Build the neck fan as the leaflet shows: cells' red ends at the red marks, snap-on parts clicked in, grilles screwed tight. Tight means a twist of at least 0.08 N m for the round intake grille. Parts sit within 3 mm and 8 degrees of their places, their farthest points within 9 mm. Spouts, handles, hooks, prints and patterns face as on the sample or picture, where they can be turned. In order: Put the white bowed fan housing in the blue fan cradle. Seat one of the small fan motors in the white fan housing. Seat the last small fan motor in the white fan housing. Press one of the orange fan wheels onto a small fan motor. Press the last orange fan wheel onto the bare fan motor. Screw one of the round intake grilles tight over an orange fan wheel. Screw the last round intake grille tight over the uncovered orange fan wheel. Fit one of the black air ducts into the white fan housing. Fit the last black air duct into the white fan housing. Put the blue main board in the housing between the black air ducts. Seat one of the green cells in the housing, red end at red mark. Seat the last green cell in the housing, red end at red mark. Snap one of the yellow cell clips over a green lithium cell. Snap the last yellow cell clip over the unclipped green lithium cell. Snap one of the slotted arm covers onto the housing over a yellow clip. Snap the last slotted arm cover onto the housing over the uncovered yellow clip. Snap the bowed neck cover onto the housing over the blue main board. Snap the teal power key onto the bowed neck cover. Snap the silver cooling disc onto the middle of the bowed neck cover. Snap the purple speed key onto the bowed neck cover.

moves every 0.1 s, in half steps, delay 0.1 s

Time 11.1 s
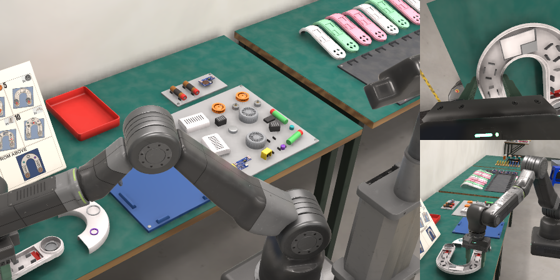C538 R402801513500600500452500588056e484701513

R555486560502544500500
R552496564502548500500
R552498564500548500500
R552498570500548500500
R552498572500548500500
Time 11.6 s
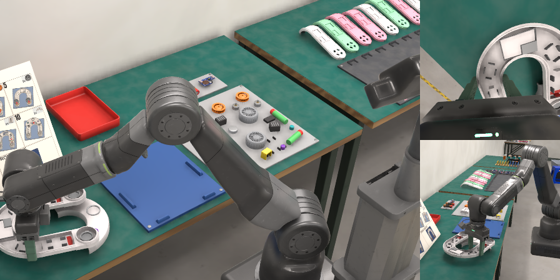C538 R416799530500600500492500600056e493690521

R554498574502548500500
R555498578502548500500
R555498580500548500500
R557498583500548500500
R559498585500548500500
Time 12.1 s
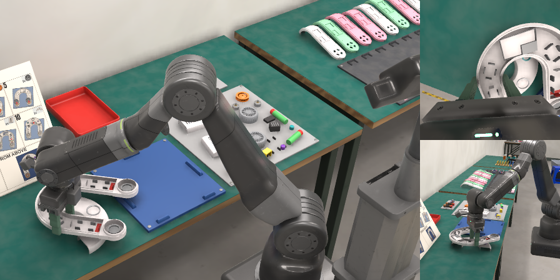C538 R431799551499600500537500593056e501684531

R562498587500548498500
R564496589502548498500
R566498593502548500500
R568498595502548500500
R568500593500546500500
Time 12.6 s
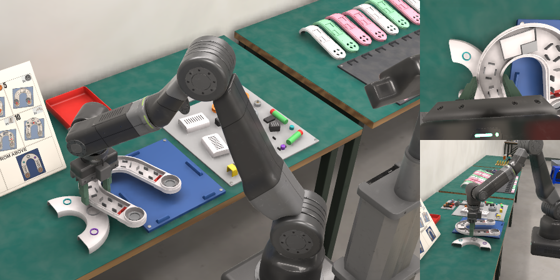C538 R447799576499600500574500567056e509680542

R567504583500538500500
R564508571502528500500
R546512546502514500500
R528514524500506498500
R513508509
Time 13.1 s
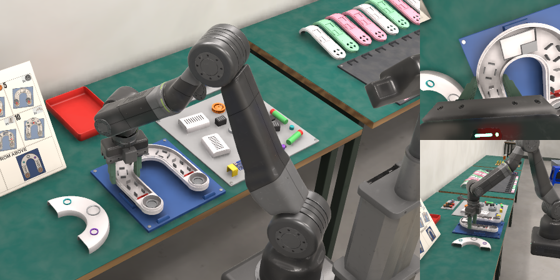C538 R462801594499600500589501545056e515678552

hold
R502498500
hold
hold
R504508498
R506518497502500500500
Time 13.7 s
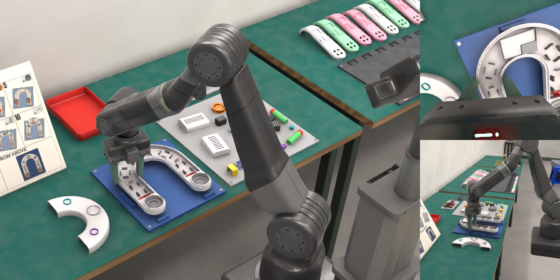C538 R463802595500600500590500544056e514679553

R506522499
R504516500
R502508500
hold
hold
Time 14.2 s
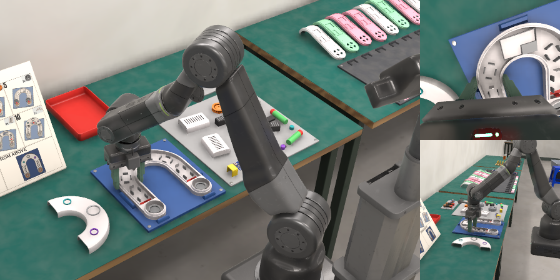C538 R464807595500600501590500545056e512680554

R502500500500500500510
hold
hold
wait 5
R502476498
R506456503
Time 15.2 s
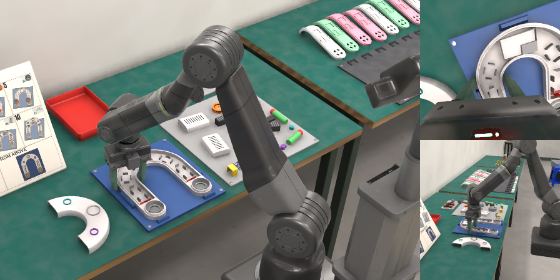C538 R464807595500600501590500544066e512680554

R531452531500502502500
R556462565500506500500
R572478588500508500500
R578490594500510500500
R580496595500510500500
